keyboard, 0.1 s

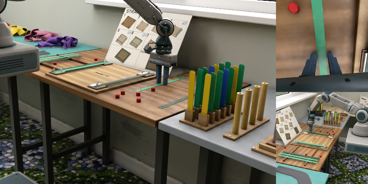R 113 410 1417, 0 100 0, -72 0 70, 24. Base. Camera 422, 1 31 95, 100 -3 0

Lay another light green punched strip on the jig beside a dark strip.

-
